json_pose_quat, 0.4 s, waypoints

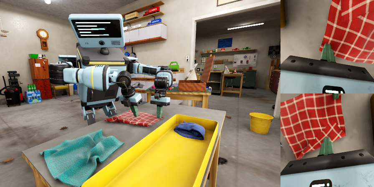R 566 10 61, -9 34 -94, 94 34 4, 0. L 571 173 14, 4 -10 -99, -93 -36 0, 0. Base. Camera 1165 -348 302, -83 54 -18, 55 84 -2
{"right": {"position": [0.566, 0.010, 0.061], "rotation": [0.134, -0.561, -0.809, -0.118], "gripper": 0.000}, "left": {"position": [0.571, 0.173, 0.014], "rotation": [0.030, 0.822, -0.567, 0.046], "gripper": 0.000}, "base": [0.000, 0.000, 0.000]}

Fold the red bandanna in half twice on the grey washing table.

{"right": {"position": [0.553, 0.070, 0.039], "rotation": [0.156, -0.557, -0.804, -0.142]}, "left": {"position": [0.570, 0.174, 0.011], "rotation": [0.030, 0.822, -0.567, 0.044]}}
